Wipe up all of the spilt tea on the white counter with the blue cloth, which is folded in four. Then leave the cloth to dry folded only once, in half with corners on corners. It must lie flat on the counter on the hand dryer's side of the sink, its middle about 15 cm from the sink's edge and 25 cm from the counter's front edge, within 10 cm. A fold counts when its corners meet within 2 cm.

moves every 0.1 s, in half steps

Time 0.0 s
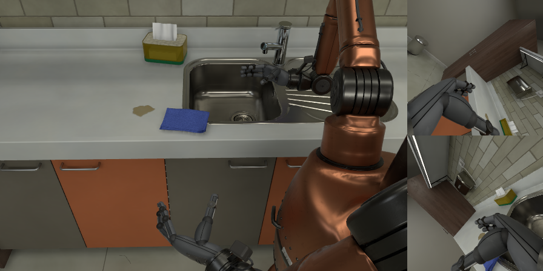C541 R540640476414492449449506586081t513490603i518589604m503590605r489590602e597570481 L494626343493483598597474502081t513510603i518411604m503411605r489410602e546559284

hold
R500504500 L500504500
R500518500e500520500 L500518500e500518500
R500536500e500536500 L500536500e500536500
R500546500e501548502 L500546500e497546499
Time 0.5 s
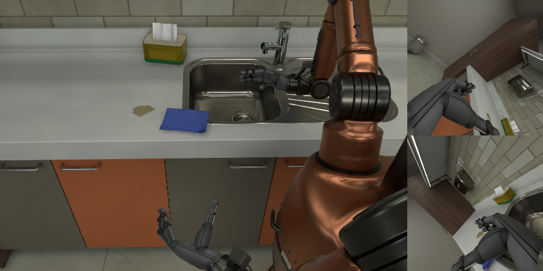C541 R539646476414493449449506586081t513490603i518589604m503590605r489590602e597575481 L494632343493483598597474502081t513510603i518411604m503411605r489410602e545564284

R500546500e500548504 L500546500e495546498
R502544499e499544503 L500544500e497544499
R502532499e499532494 L500532500e505534502
R500514500e500514491 L502514499e511516504
hold
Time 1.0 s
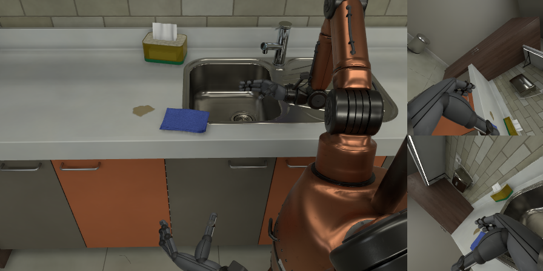C541 R540654476414492449449506586081t513490603i518589604m503590605r489590602e597584481 L494640343493483598597474502081t513510603i518411604m503411605r489410602e546573284

hold
hold
hold
hold
Ri499500500m500496500r500499500
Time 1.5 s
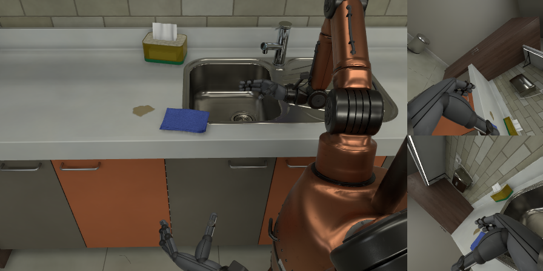C541 R540654476414493449449506586081t513490603i518589604m503589605r489590602e597584481 L494640343493483598597474502081t513510603i518411604m503411605r489410602e546573284

Ri498500500m500476497r500485501
Ri496500500m501455480r501459492
Ri496500500m502456466r502448467
Rm501474463r502463457
Rm501491476r502485467
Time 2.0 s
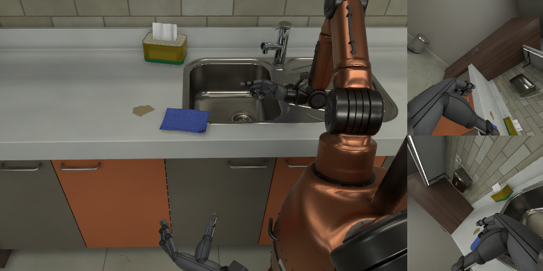C541 R540654476414493449449506586061t513490603i513588604m505538568r491534566e597584481 L494640343494483598597474502081t513510603i518411604m503411605r489410602e546573284

hold
Rr500499494
R498500501t500504501i500496501r500501496
R480506501505502488500t500511501i500488501
R457512503513506476500t500514501i500488501
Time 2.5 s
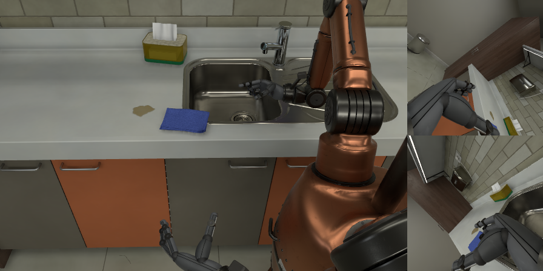C541 R537656477413499450450506587048t513497605i513578606m505537563r492534556e596583480 L494640343493483598597474502081t513510603i518411604m503411605r489410602e546573284

R446514504514506471500t500513500i500491499r500500499
R445514505515506468500t500511500i500492499
R447514506515508468500t500508500i500494500m500500499
R446514504515508468500t500504500i500497500m500500499
R445514505515508468500t500510499i500490499r500500499
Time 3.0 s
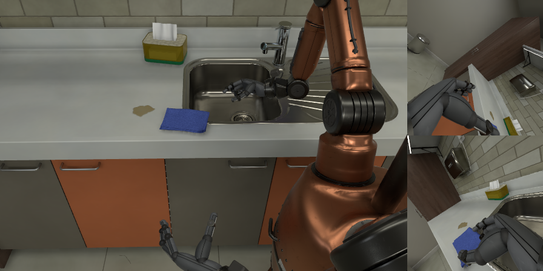C541 R522661478415531458458507590029t513511605i513568605m505537562r492534555e586574474 L494640343493483598597474502081t513510603i518411604m503411605r489410602e546573284

R445514505516508470500t500501500i500499500m500500501r499500500
R445514507514508471500t500498500
R445514507513508469500r500500501
R445514505515508468500
R445514505516506470500
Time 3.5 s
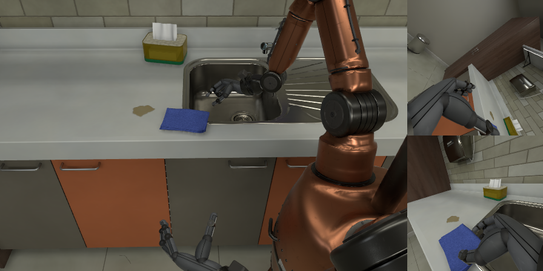C541 R507666480426560470465505594029t513510604i513567606m505537563r492534556e577568467 L494640343493483598597474502081t513510603i518411604m503411605r489410602e546573284

R443514506516506470500
R443514506515508468500
R445518505515510468500
R446522504514508471500
R449530505509506478500
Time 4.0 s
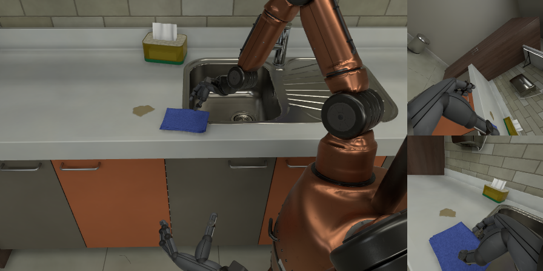C541 R492672481445581483472501596029t513510604i513567606m505537563r492534556e563568461 L494640342493483598597474502081t513510603i518411604m503411605r489410602e546573284

R450538507505504488500
R453548508504502494500
R458550505
R475534504
R492512502
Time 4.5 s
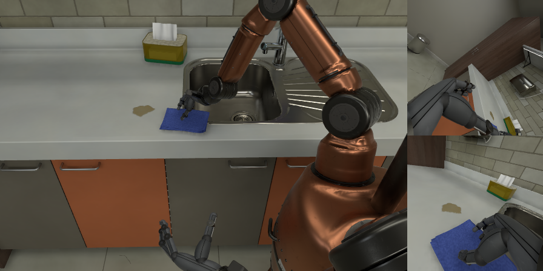C541 R482683483448584485473500596029t513510604i513567606m505537563r492534556e551578463 L494640343493483598597474502081t513510603i518411604m503411605r489410602e546573284

hold
hold
hold
R500504500
R500508500
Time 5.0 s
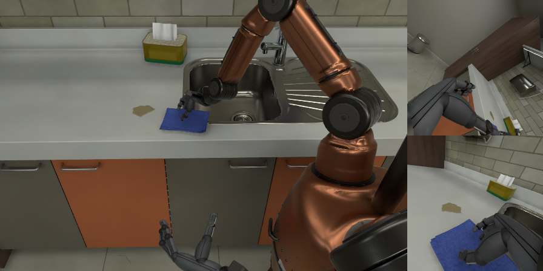C541 R482684483448584485473500596029t513510604i513567606m505537563r492534556e550578463 L494640343493483598597474502081t513510603i518411604m503411605r489410602e546573284

R500510500
R500510500
R500510500
R500510500
R500510500
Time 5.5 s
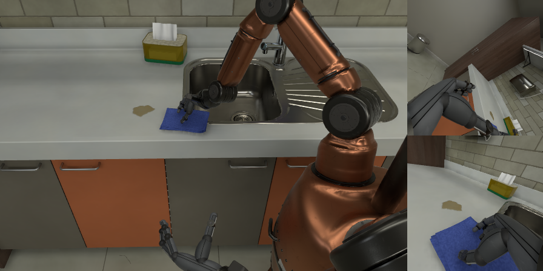C541 R482687483448584485473500596029t513510604i513567606m505537563r492534556e549581464 L494640343494483598597474502081t513510603i518411604m503411605r489410602e546573284

R501510502
R503510501
R502510499
R500510500
R500510500
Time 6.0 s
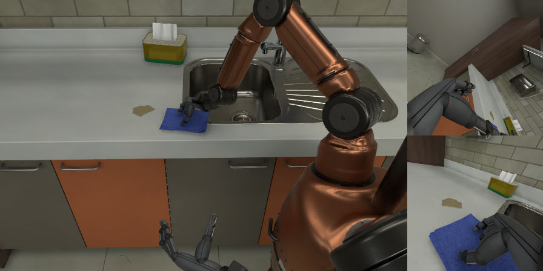C541 R482690483448584485473500596029t513510604i513567606m505537563r492534556e548583465 L494640343493483598597474502081t513510603i518411604m503411605r489410602e546573284

R500510500
R500498500
Ri499501500
Rt499501500
Rt499501500
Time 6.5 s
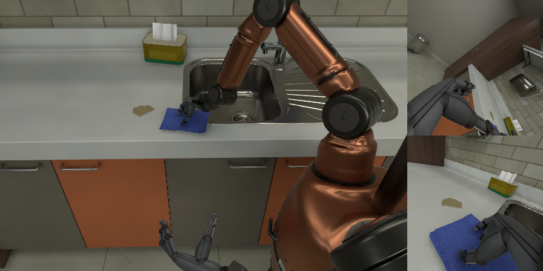C541 R482690483448584485473500596029t513510604i513568605m505537563r492534556e548583465 L494640343493483598597474502081t513510603i518411604m503411605r489410602e546573284

hold
hold
R496500500i500501500
R470502499
R444502499501498502500
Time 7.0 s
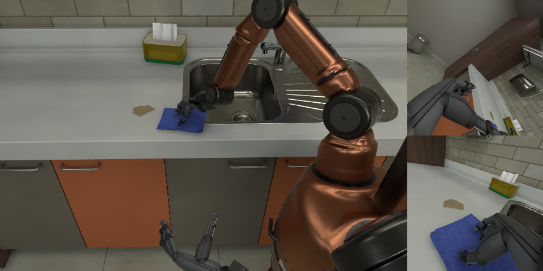C541 R478690483448584485473500596029t513511604i512568605m505537563r492534556e546584465 L494640343494483598597474502081t513510603i518411604m503411605r489410602e546573284

R432504498t499500500
R431502501
R434502511500498500500
R438504524
R444504535500498500500
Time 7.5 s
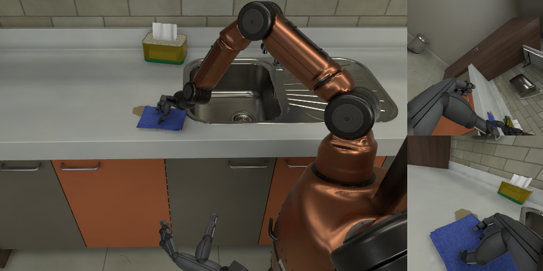C541 R460690486448584484471500596029t513510604i513568605m505537563r492534556e538590461 L494640342493483598597474502081t513510603i518411604m503411605r489410602e546573284

R445504543500496500500i500501499
R446504545
R447504546500498500500
R448504548500498500500
R451504549502496499500
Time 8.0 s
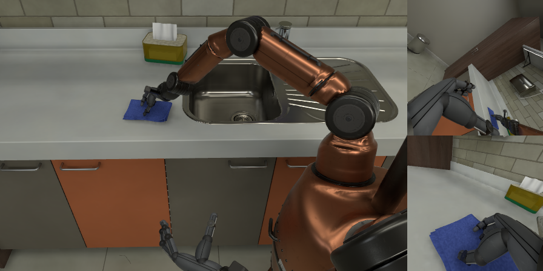C541 R445690498448584482468500595030t513510604i513568604m505537563r492534556e531599459 L494640342493483598597474502081t513510603i518411604m503411605r489410602e546573284

R456504551t499502500i500501501
R460504549500498500500
R458504532500498500500t498502500
R458504510503496501500
R470506484t498502500
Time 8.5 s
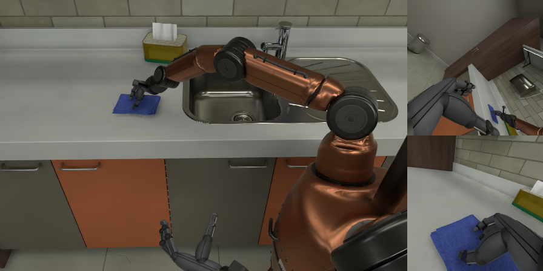C541 R434690505449584481465499593029t512511604i513568605m505537563r492534556e523614453 L494640343493483598597474502081t513510603i518411604m503411605r489410602e546573284

R490506467500498500500i500501500
R519508457
R539508454500496500500
R553506454t498497500
R557506454499496498500i499498500
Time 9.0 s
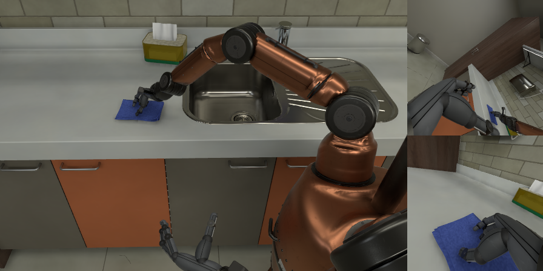C541 R442690494449583480463499593027t514514604i513570605m505537563r492534556e528604457 L494640343494483598597474502081t513510603i518411604m503411605r489410602e546573284

R559506453499496498500t497496500i499497500
R560506455499496498500t496496500
R561508456499496498500t496496500i499497500
R561508456499496498500t496496500i499497500
R561506456499494498500t496496500
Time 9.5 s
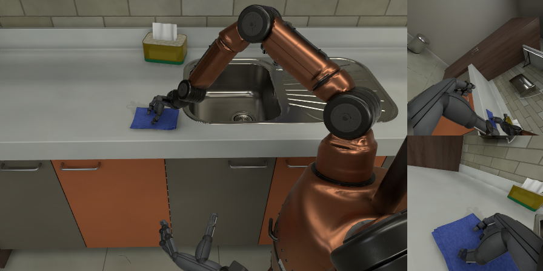C541 R457690483450584478459500591029t514512604i512569605m505537563r492534556e538593464 L494640343494483598597474502081t513510603i518411604m503411605r489410602e546573284

R556506456t496495500i500496500
R538506472t495496500
hold
hold
hold
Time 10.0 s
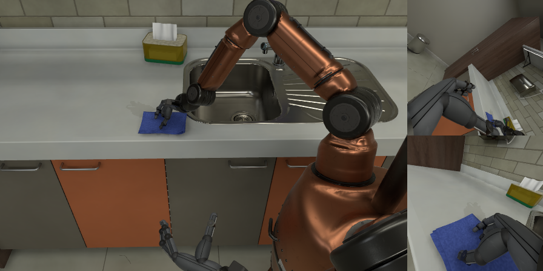C541 R463690478450584477458500591030t513510605i513567605m505537563r492534556e542590465 L494640343494483598597474502081t513510603i518411604m503411605r489410602e546573284

hold
Ri500499500 Li499500500m500506500r500501500
Li498500500m500528495r500517501
Li496500500m501547477r501544490
Rt495499500 Li496500500m502542464r502553464
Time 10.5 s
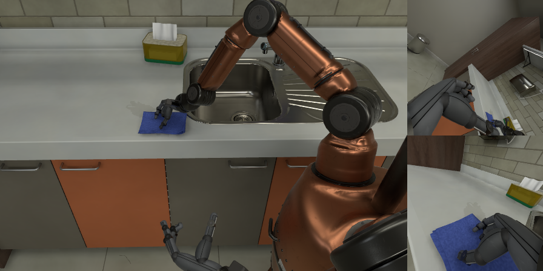C541 R463690478450584477458500591030t513510605i513567606m505537563r492534556e542590465 L494640343494483598597474502067t513510603i515411604m503450592r490443598e546573284

Lm502523467r502536457
Rt495499499i499500499 Lm501507482r501512468
Ri499500500 Lm500502493r500500486
Rt495499499 Lm500500495r500499494
R504502498t495496499i500502500 L501500502t500495501i500505501
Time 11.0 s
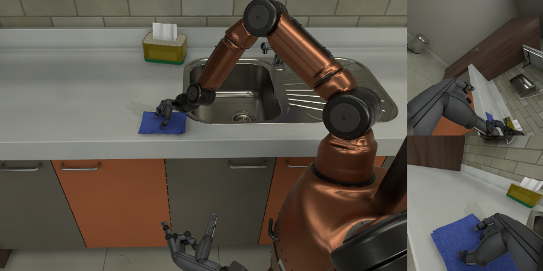C541 R463690478450584477458500591030t512510604i512568605m505537563r492534556e542590465 L494640342493483598597474502060t513510603i513413604m505463564r491466557e546573284

R509482500t495496500i500503500 L500502509t500488501i500512501m500500498
R515460504501498502500t496496500 L497504521496500502500t500486501i500512500
R528454511497498508500t499498500 L495512549486502503500t500488500i500508499
R545464518495500512500t503501500 L493520575473504504500t500488500i500509499
R555472524494500514500t504502500 L491522594467506505500t500492500
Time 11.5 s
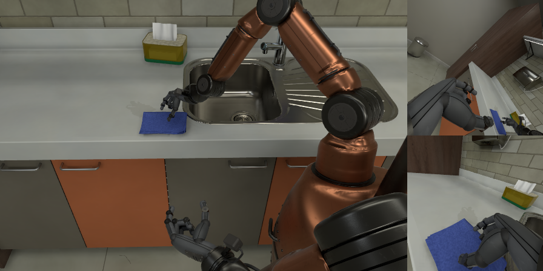C541 R470681481445580475458500591035t510507604i512571605m505537563r492534556e550583467 L493644355496497600597477503032t513491605i513430605m505463563r491466556e542573289

R556476523492498515500 L491524603467506505500t500491500i500510500m500500499r500500499
R556476523492498515500 L489526604468504507500t500497500i500504500m501500500
R556476523494498514500 L489526604468504507500t500498500i500503500m501500500
R558478522494498514500 L489526604467504505500t500498500i500504500m500500501
R558478522492498515500 L490526606467504505500t501485497i501516497m500500498r500500499
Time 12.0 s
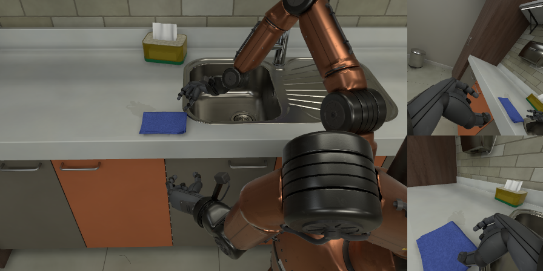C541 R485674487435570469457500590033t512508604i512571605m505537563r492534556e568581475 L490652384500527596599484504022t513485605i513439605m506463563r491466555e535571308

R556478523492498515500 L492526605468504507500t500498500i499500500m499500500r500500501
R556478523492498515500 L489526604468504507500
R558478522492498515500 L489526604467504505500i499492501m500500501
R558478522494498514500e570502510 L489526604467504505500e522496630
R553480521494498514500e563504506 L491526594469504504500e548496655
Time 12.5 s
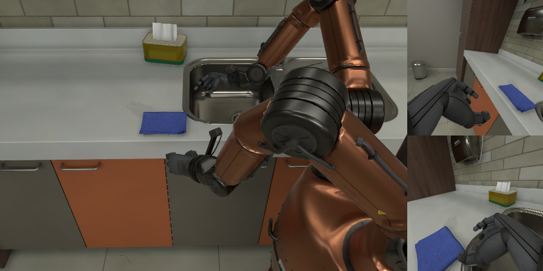C541 R500668494427558464456500590033t512508604i512571605m505537563r492534556e586580478 L487660412503554584600491503021t513484605i512437605m505463562r491466556e535570338

R548482521494498514500 L490522588473504504500t500501500e569504660
R547482519493498513500 L489520590474502506500e574520649
R552478519494498514500 L487524596470502506500e570536633
R555478522494498514500 L488526602468504507500e562550616
R556478523492500515500e531494491 L488526606468504507500e551562598
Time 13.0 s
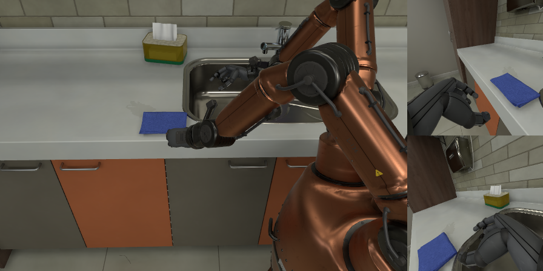C541 R514662499420546460455500589033t512508604i512571605m505537563r492534556e600580478 L485667439503575566600497500022t513484605i512437605m505463562r491466556e552577375

R551480522494500514500e511488490 L488530602470502506500e530570574
R541482515495498512500e500488491 L488534593474502506500e506574553
R527488509495498507500e497492495 L488540580484502504500e489574537
R512494505 L493548566e481574525
R504498503501500502500 L493550557e477574516
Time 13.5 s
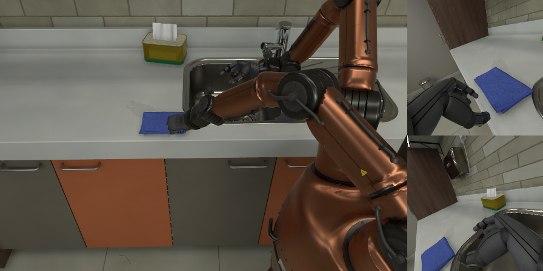C541 R522658503417538458455500589033t512508604i512571605m505537563r492534556e601577476 L483679461501585553600500499022t513485605i512437605m505463562r491466556e553597389

L493550557501500502500
L493538544
L496518520
hold
hold
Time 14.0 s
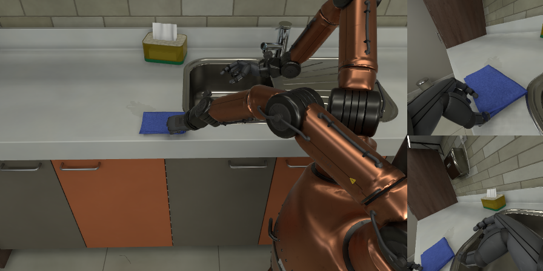C541 R522658503417538458455499589033t512508604i512571605m505537563r492534556e602578476 L482685468501585553600500499022t513485605i512437605m505463562r491466556e549610390

L500500500
hold
hold
hold
L503498501
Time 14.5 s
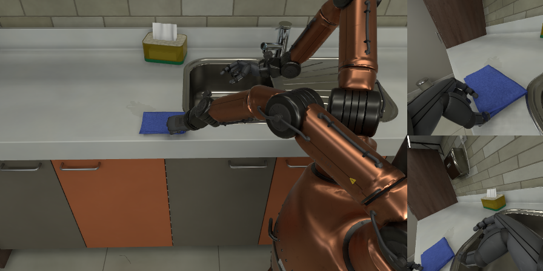C541 R522658503417538458455499589033t512508604i512571605m505537563r492534556e602578476 L482685468501585553600500499022t513485605i512437605m505463562r491466556e549610390

L505498506
L506500508
L507500510
L507500510
L506502508
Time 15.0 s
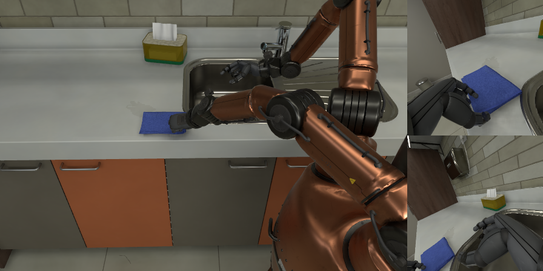C541 R522658503417538458455499589033t512508604i512571605m505537563r492534556e602578476 L483686471501585553600500499022t513485605i512437605m505463562r491466556e550611391

L504504504
L504504503
L501506502
L500508500
L499508498
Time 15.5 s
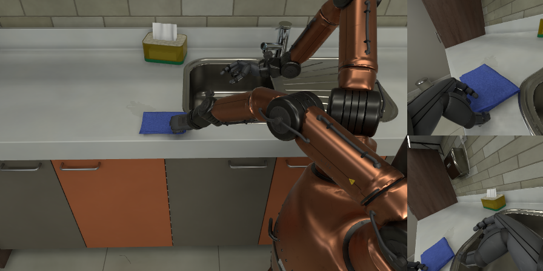C541 R522658503417538458455499589033t512508604i512571605m505537563r492534556e602578476 L484687471501585553600500499022t513485605i512437605m505463562r491466556e550613392

L499506498
L500506500
L502506499
L501506497
L500498500i500499501
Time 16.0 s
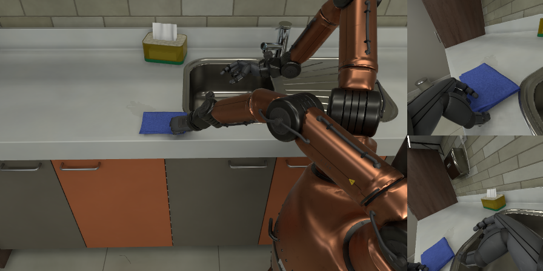C541 R522658503417538458455499589033t512508604i512571605m505537563r492534556e602578476 L484688471501585553600500498022t513485605i513437605m505463562r491466556e551614392

L500498500
hold
hold
Li500499500
hold
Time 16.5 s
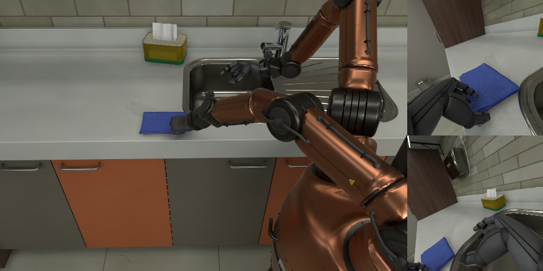C541 R522658503417538458455499589033t512508604i512571605m505537563r492534556e602578476 L484688471501585553600500499022t513485605i513437606m505463562r491466556e550614392

hold
L500498500
L500496500t500495500i500506500
hold
Lt500495500i500507500
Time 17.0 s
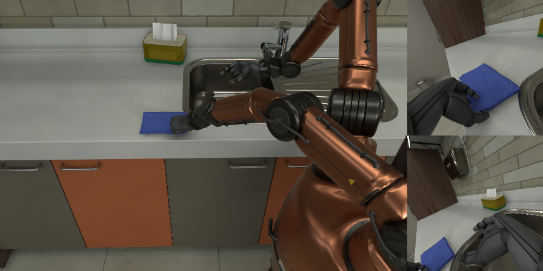C541 R522658503417538458455499589033t512508604i512571605m505537563r492534556e602578476 L484688471501585553600500499016t513481605i513441606m505463562r491466556e550613392

Lt500495500i500507500
Lt500496500i500507500
Lt500495500i501508500
Lt500496500i501508499
Lt500495500i501508499
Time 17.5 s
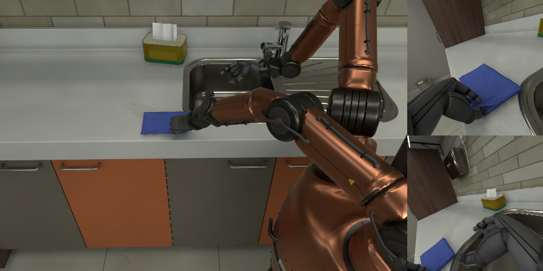C541 R522658503417538458455499589033t512508604i512571605m505537563r492534556e602578476 L484688471501585553600500499004t513474605i514452606m505463562r491466556e550613392

Lt500495500i501507499
Lt500495500
Lt500495500i501505499
Lt499494500i500505499
Lt499493500
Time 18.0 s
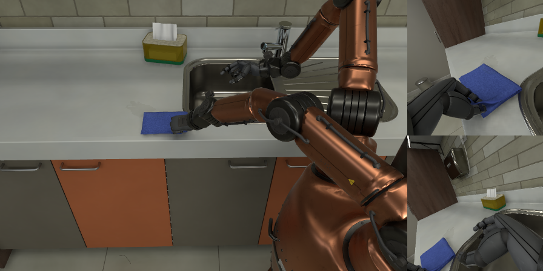C541 R522658503417538458455499589033t512508604i512571605m505537563r492534556e602578476 L484688471501585553600500499000t513470606i514456606m505463562r491466556e550613392

Lt500492499i501506498
Lt500492498i501505498
Lt501486495i502512495m500500499r500500498
Lt502480492i503518492m500500497
Lt502477491i504520491r500500497
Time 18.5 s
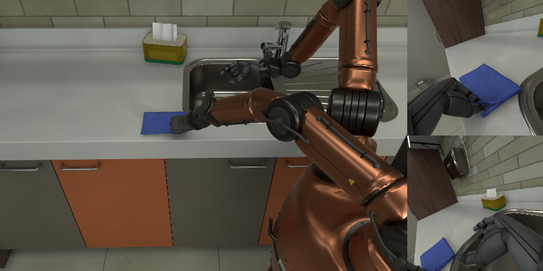C541 R522658503417538458455499589033t512508604i512571605m505537563r492534556e602578476 L484688471501585553600500499000t513469606i514457606m505463560r491466554e550613392

Lm500500497
Lm500500497r500500498
Lr500500498
Lm500500497r500500498
Lr500500498
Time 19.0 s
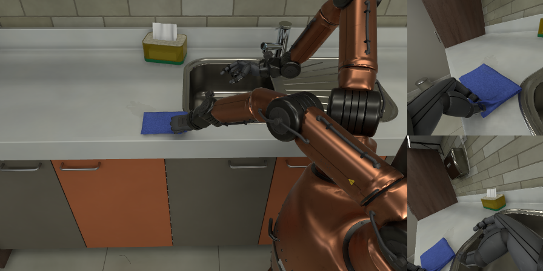C541 R522658503417538458455499589033t512508604i512571605m505537563r492534556e602578476 L484688471501585553600500499000t513468606i514456606m505463556r491466551e550613392

L499486503500498500500m500500498r500500498
L497456508502496504500m500500498r500499498
L493434513504494507500r500499498
L494428514504494507500m500499498r500499498
L494426514504494507500
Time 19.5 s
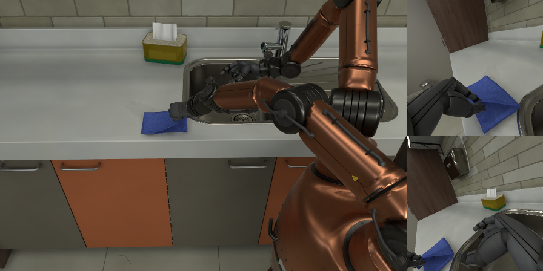C541 R522658503417538458455499589033t512508604i512571605m505537563r492534556e602578476 L482674474495583555600504503000t513468606i514456606m506463553r491465548e552608391

R500500496 L495422513505494506500r500499499
R498500492t501501500i501499500 L496418511505494506500
R497498486 L499412507504496507500
R497498481i500499500 L503406505504496507500
R496500478 L504404504504494504500
